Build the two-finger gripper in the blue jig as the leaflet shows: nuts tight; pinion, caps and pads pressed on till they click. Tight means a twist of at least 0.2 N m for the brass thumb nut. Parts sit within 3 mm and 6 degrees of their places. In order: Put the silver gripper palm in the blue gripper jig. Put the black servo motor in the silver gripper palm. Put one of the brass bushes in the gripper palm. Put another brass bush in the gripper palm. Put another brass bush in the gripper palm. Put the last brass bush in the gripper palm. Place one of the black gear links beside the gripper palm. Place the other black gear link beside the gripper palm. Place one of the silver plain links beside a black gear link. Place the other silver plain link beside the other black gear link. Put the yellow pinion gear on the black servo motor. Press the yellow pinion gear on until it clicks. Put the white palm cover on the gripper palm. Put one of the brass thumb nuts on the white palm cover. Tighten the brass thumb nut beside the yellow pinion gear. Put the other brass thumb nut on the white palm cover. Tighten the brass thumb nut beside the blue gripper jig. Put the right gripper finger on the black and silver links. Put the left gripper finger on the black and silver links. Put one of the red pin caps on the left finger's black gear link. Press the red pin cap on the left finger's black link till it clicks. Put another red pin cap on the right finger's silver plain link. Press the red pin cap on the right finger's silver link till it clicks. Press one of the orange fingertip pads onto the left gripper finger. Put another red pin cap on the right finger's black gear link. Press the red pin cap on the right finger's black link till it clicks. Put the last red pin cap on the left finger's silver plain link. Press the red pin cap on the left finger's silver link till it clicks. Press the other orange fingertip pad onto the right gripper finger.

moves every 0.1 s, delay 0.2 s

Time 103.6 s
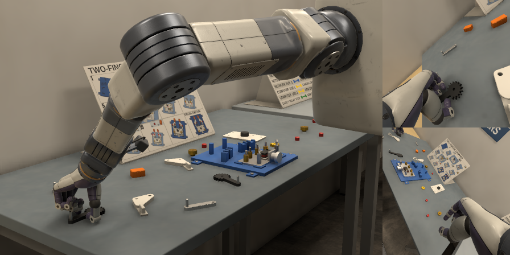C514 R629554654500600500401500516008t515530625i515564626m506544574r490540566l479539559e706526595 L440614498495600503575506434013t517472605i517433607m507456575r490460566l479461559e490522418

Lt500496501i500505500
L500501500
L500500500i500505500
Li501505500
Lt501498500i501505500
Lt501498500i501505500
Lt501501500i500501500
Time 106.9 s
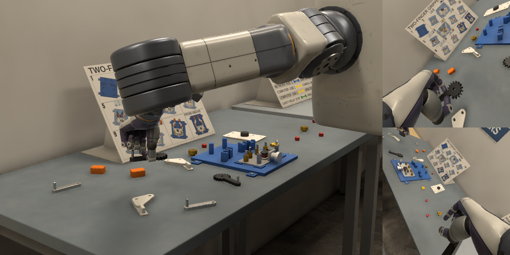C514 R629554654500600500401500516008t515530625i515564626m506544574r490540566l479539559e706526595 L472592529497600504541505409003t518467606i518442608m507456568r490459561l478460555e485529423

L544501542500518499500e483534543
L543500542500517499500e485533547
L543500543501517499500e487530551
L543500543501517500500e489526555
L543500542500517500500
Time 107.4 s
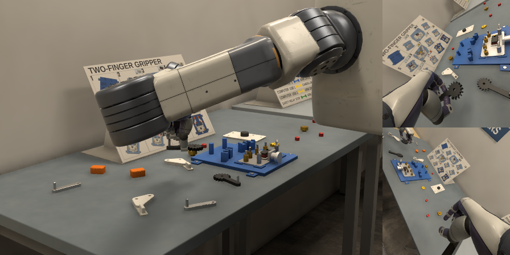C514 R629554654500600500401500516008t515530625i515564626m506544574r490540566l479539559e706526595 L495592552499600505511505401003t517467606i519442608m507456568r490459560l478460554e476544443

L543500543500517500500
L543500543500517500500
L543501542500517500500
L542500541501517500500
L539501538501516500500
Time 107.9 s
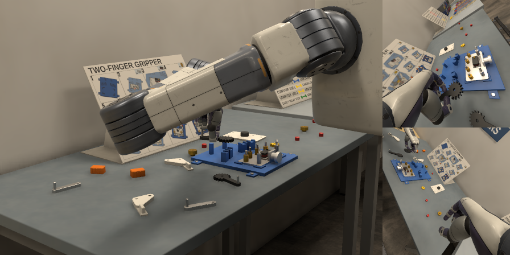C514 R629554654500600500401500516008t515530625i515564626m506544574r490540566l479539559e706526595 L516592573501600505482505402003t517467606i519442608m507456568r490459560l478460554e472555471

L532504531501512500500
L523509523500509500500
L512515512
L505518505e504505503
L501515500
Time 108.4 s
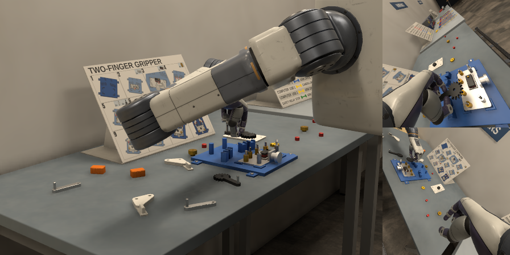C514 R629554654500600500401500516008t515530625i515564626m506544574r490540566l479539559e706527595 L531595588502600504461505408003t517467606i519442608m507456568r490459560l478460554e476560494

L500509500
hold
L500502500
hold
hold
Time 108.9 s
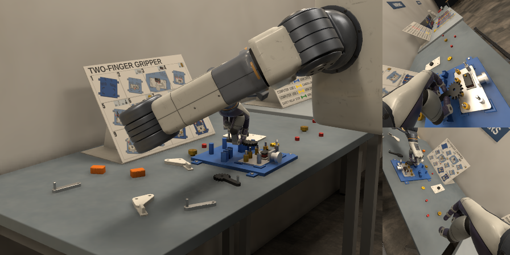C514 R629554654500600500401500516008t515530625i515564626m506544574r490540566l479539559e706526595 L532600589502600505461505408003t517467606i519442608m507456568r490459560l478460554e478562495

L500500500500501500500
hold
hold
hold
L500500500500498498500
L499502500499496496500
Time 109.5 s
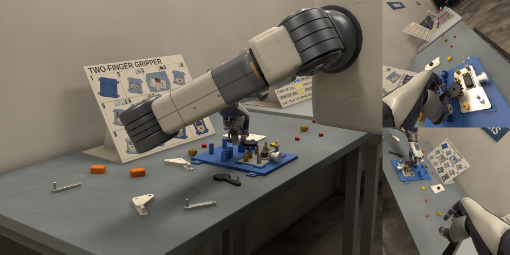C514 R629554654500600500401500516008t515530625i515564626m506544574r490540566l479539559e706526595 L532600589502600505460505408003t517467606i519442608m507456568r490459560l478460554e478562495

L499504499
L500504500
L500503500
L500503500
hold
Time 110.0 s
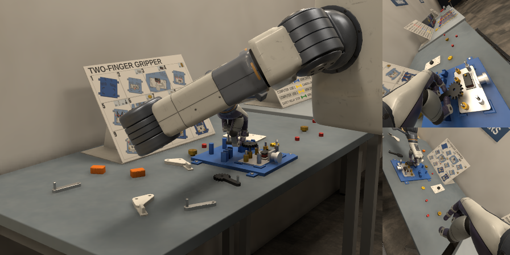C514 R629554654500600500401500516008t515530625i515564626m506544574r490540566l479539559e706526595 L532601589505600504464506407003t517467606i519442608m507456568r490459560l478460554e478563494

L500501499
L501501499
hold
L501501501
hold
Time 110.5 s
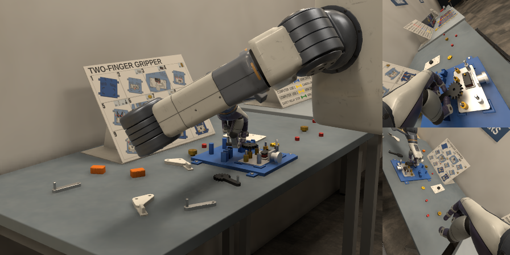C514 R629554654500600500401500516008t515530625i515564626m506544574r490540566l479539559e706526595 L532602588505600504464506407003t517467606i519442608m507456568r490459560l478460554e478563494

hold
L499501500
L499502500
L499503500t501500500
L500504500
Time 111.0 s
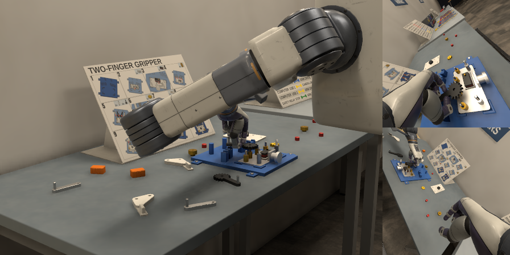C514 R629554654500600500401500516008t515530625i515564626m506544574r490540566l479539559e706526595 L532602589505600504464506407003t517467606i519442608m507456568r490459560l478460554e478564494

L500505500
L500505500
L500504500
L500503500
L500504500
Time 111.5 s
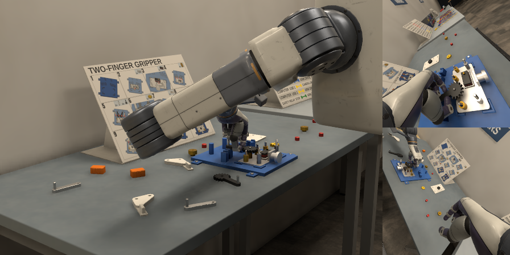C514 R629554654500600500401500516008t515530625i515564626m506544574r490540566l479539559e706526595 L532604589505600504464506407003t518467607i519442608m507456568r490459560l478460554e479564493

hold
L500502499500500499500
hold
hold
hold
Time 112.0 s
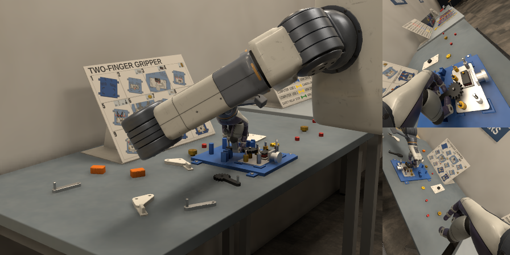C514 R629554654500600500401500516008t515530625i515564626m506544574r490540566l479539559e706526595 L532605589505600504464506407003t518467606i519442608m507456568r490459560l478460554e479565493

Li500502499
Li500501500
Lt500502500i500498500
Lt500505500i500496500
Lt500504500
Lt500501500i500497500
Lt500499500m500500503r500500502l500500502
Li499499500m500500505r500502503
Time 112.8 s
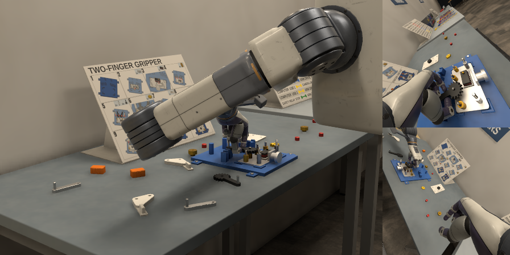C514 R629554654500600500401500516008t515530625i515564626m506544574r490540566l479539559e706526595 L532605588506600504464506407009t518471606i518438608m507456568r490459560l478460554e479565493

Lr500502503
L499499500r500500503l500500502
L499497500r500500503
L500493500r500499503l501500501
L500485500
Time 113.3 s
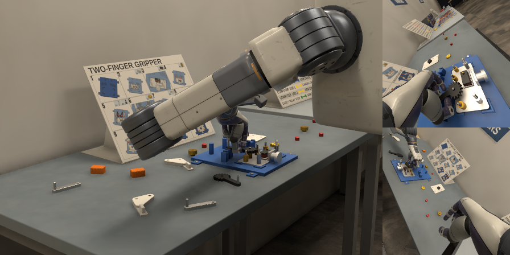C514 R629554654500600500401500516008t515530625i515564626m506544574r490540566l479539559e706526595 L532605588506600504464506407009t518470606i518437608m507456573r490460564l478460557e479565493

L500473500m499500501l501501501
L500463501
L501458501
L501459500l500500501
L500463500
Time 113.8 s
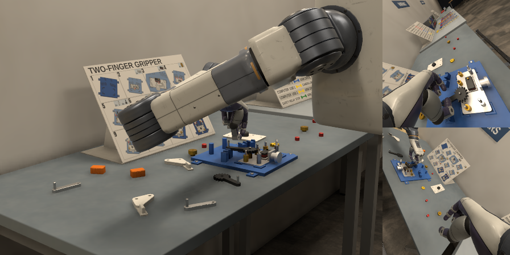C514 R629554654500600500401500516008t515530625i515564626m506544574r490540566l479539559e706526595 L532596588506600504464506407009t518470606i518437608m506456574r490460566l479461559e477561495

L500473500
L500485500
L500494500m500500501
hold
hold
